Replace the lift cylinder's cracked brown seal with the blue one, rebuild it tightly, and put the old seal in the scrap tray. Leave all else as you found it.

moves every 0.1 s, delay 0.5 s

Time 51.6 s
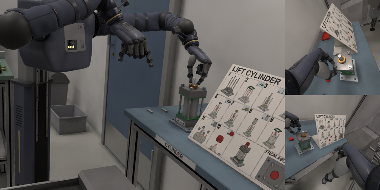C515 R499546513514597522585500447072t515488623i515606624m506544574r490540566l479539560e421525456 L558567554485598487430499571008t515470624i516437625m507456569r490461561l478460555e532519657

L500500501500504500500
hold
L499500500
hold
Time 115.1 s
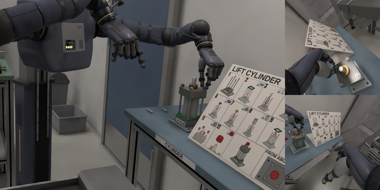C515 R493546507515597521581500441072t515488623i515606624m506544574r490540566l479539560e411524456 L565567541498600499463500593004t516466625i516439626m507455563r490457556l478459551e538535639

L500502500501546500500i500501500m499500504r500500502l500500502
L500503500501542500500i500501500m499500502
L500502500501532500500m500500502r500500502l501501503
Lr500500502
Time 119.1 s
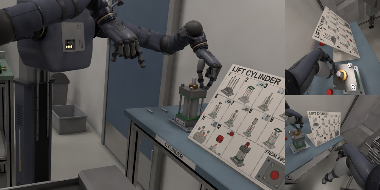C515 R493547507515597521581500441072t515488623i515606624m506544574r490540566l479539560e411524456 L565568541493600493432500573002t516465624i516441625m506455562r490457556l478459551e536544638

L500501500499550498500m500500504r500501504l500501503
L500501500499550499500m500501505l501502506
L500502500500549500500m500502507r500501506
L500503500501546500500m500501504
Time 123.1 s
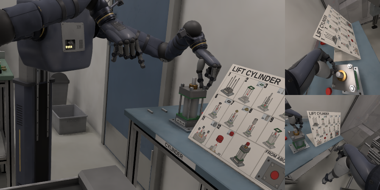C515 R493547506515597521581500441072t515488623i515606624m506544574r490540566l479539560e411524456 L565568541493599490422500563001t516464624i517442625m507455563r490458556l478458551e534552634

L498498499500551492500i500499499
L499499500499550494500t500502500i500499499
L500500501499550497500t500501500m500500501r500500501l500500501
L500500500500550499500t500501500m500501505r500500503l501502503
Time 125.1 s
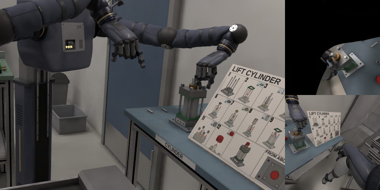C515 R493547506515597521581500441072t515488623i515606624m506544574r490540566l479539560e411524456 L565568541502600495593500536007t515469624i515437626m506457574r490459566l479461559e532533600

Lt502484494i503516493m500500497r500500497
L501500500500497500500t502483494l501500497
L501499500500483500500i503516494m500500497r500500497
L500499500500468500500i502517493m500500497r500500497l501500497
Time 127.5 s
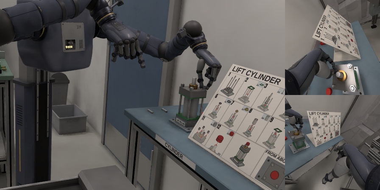C515 R493547506515597521581500441072t515488623i515606624m506544574r490540566l479539560e411524456 L565568541492599491424500565001t516465624i516442625m506455563r490457556l478458551e535552634

L499500501500550495500i500499500m500500501r500500501l501500501
L501500500499550498500m500501505r500501502l501500503
L501501500500550500500t500501500m500501504r500501506l501501503
L500502500500548500500m500501507r500501504l501502505
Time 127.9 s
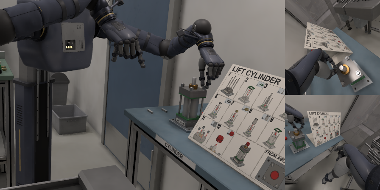C515 R493546507515597521581500441072t515488623i515606624m506544574r490540566l479539560e411524456 L565566541500600500479500598007t515468624i515438625m506455563r490458556l478459551e536548633

L500503500500544500500m500500505l500501503
L500503500501540500500r500500502l500500503
L500501500501525500500m500499503l500500503
L500500500501509499500m500500502r500500502l500500502
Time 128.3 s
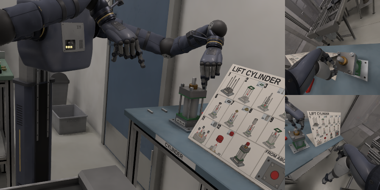C515 R493546507515597521581500441072t515488623i515606624m506544574r490540566l479539560e411524456 L565566541506600497544500590008t516469624i515436625m506456564r490459557l478459552e536546624

Lm500500502r500500502l500500502
Lm500500502r500500502
Lr500500502
L500500500
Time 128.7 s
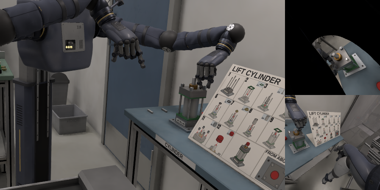C515 R493547507515597521581500441072t515488623i515606624m506544574r490540566l479539560e411524456 L565568541501600494592501539009t515470624i515436625m506456571r490460562l478460557e532533600

Lt499496500i500504500
hold
Lt500496500i501505500
Lt500496500i500505500
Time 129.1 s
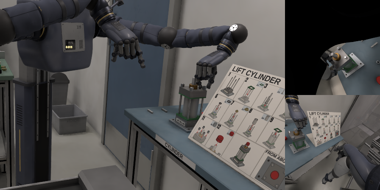C515 R493546507515597521581500441072t515488623i515606624m506544574r490540566l479539560e411524456 L565568541502600495593500536009t515470624i515436625m506456573r490460565l478461559e532533600

Li500501500
Lt500499500i500503499
Lt501493498i502509497m500500499r500500499l501500499
Lt502486495i503515495m500500497r500500497l501500497
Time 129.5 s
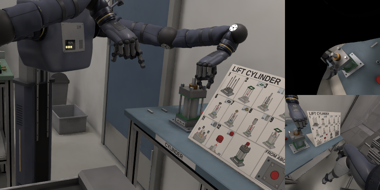C515 R493547507515597521581500441072t515488623i515606624m506544574r490540566l479539560e411524456 L565568541502600495593500536004t515467624i515439625m506456574r490460566l478461559e532533600

L500500500500493500500t502484494i503517493
L500500500500477500500t502484494i503518493m500500497r500500497
L500500501499463500500m500500497r500500497l500500498e513527548
L500500501499452499500i502516494m500500497l500500498
L500500501499445500500m500500497r500500497l500499498
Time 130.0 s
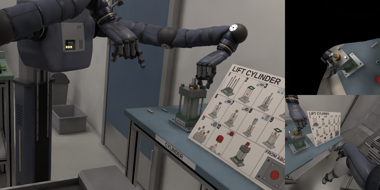C515 R493547507515597521581500441072t515488623i515606624m506544574r490540566l479539560e411524456 L565568541502600495593500536002t515466624i516441626m506456574r490460565l479461559e532533600

L500500500499444501500m500500497r500500497l500499498
L501500500500446503500
L501500500500446506500m500500497r499499498l500499498e498510521
L502500500498445509500e496514511
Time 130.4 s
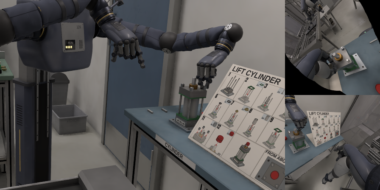C515 R493546506515597521581500441072t515488623i515606624m506544574r490540566l479539560e411524456 L565568541504600496578500563000t515465624i518442625m506456570r491460562l479460556e535540612

L502500501496445509500
L501500502495445509500m500499498r500499499l500499498
L501499502496454506500
L500499501498466502500
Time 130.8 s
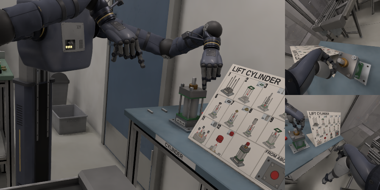C515 R493546507515597521581500441072t515488623i515606624m506544574r490540566l479539560e411524456 L565568541504600500508500600000t515464624i516442625m506456566r491460558l479459553e536548631

L500498500500480500500r500498499
L500497500
L500496500
L500496500
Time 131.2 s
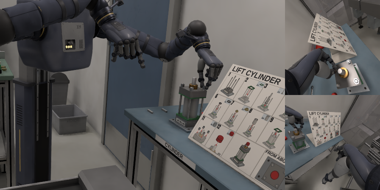C515 R493547507515597521581500441072t515488623i515606624m506544574r490540566l479539560e411524456 L565568541493600493432500573000t515464624i516442626m507456564r490459557l478458552e534553634

L500494500
L499492500
L499492500
L500493500
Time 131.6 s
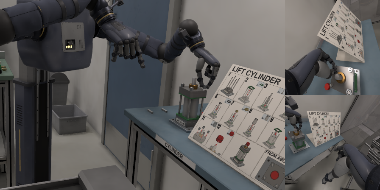C515 R493546507515597521581500441072t515488623i515606624m506544574r490540566l479539560e411524456 L565567541495599489412500547001t515464624i516442625m507455563r490457556l478458550e534553630

L500495500
L500497500
hold
hold
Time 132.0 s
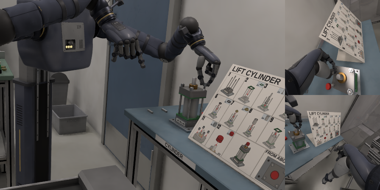C515 R493547507515597521581500441072t515488623i515606624m506544574r490540566l479539560e411524456 L565564541495599489412500547001t515464624i516442625m507455563r490457556l478458550e535552630

hold
hold
hold
L500499501
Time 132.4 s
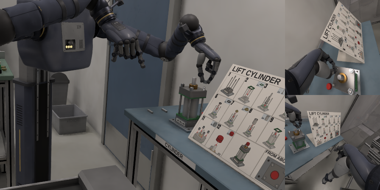C515 R493547507515597521581500441072t515488623i515606624m506544574r490540566l479539560e411524456 L565562541494599489412500547001t515464624i516442625m507455563r490457556l478458550e535551629

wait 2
L498491504500501500500
L496482511500503500500
L491486526500509500500
L486495540500515501500
L484500547500517501500
L483501547500517500500
L483506545500517500500
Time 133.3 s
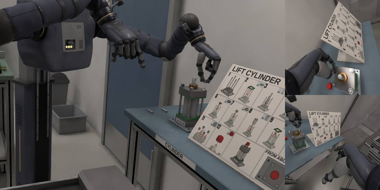C515 R493547507515597521581500441072t515488623i515606624m506544574r490540566l479539560e411524456 L565561542494599490412500548001t515464624i516442625m507455563r490457556l478458550e535550630

L485513541500516501500e483499555
L489527529500511501500
L494541516500506501500
L498548506
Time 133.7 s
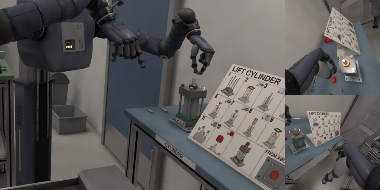C515 R493546507515597521581500441072t515488623i515606624m506544574r490540566l479539560e411524456 L559557556492599491423500563001t515464624i516442625m507455563r490457556l478458550e534550645

L500550501
L500550500
L500549500
L500548500
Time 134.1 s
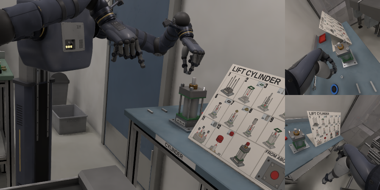C515 R493546507515597521581500441072t515488623i515606624m506544574r490540566l479539560e411524456 L552566574491599492439501579001t515464624i516442625m507455563r490457556l478458550e524552669

L499546500
L499534500
L499520500
L500510500
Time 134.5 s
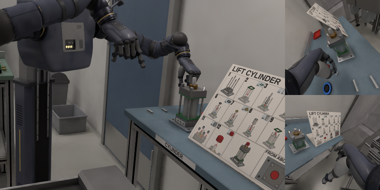C515 R493547506515597521581500441072t515488623i515606624m506544574r490540566l479539560e411524456 L552587574490599493440500580001t515464624i516442625m507455563r490457556l478458550e519558673

L500504500
L500501500
hold
hold
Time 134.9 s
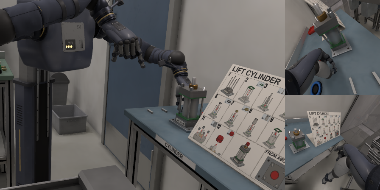C515 R493547507515597521581500441072t515488623i515606624m506544574r490540566l479539560e411524456 L551604574490599492440500580001t515464624i516442625m507455563r490457556l478458550e516563674

Lt501492498i501509497
Lt499500500i500501500
Lt500501500i500498500
Lt500502500i500497500
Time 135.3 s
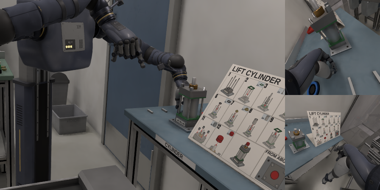C515 R493546507515597521581500441072t515488623i515606624m506544574r490540566l479539560e411524456 L551606574490599492439500580001t516464624i516442625m507455563r490457556l478458550e516564674

Lt500503500i500496500
Lt500506500i499494500m500500502r500501502l500501501
L500500500t500504500i499496500m500499504r500504504l501503503
Lt500503500m500501504r500501505l500502504
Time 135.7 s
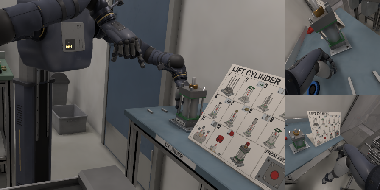C515 R493546507515597521581500441072t515488623i515606624m506544574r490540566l479539560e411524456 L551606574490599492439500580002t516465624i516441626m507455563r490457556l478458550e516564674

Lm500502507r500501503l501502506
Lm500501506r500499505
L500498500m500499504l501500504
L500494500m500500502l500500502
